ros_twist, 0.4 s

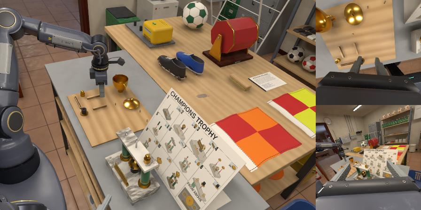R 283 -343 358, 75 66 -7, 65 -75 -12, 110. L 452 300 170, 0 0 -100, -31 -95 0, 40. Base. Camera 155 -562 876, 44 62 -65, 86 -50 10

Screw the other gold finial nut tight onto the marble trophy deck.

right_twist: {linear: {x: -0.001, y: 0.001, z: 0.000}, angular: {x: 0.00, y: 0.00, z: 0.00}}
right_gripper: {position: 0.110}
left_twist: {linear: {x: -0.037, y: 0.194, z: -0.081}, angular: {x: 0.02, y: 0.01, z: 1.23}}
left_gripper: {position: 0.040}
cmd_vel: {linear: {x: 0.000, y: 0.000}, angular: {z: 0.000}}
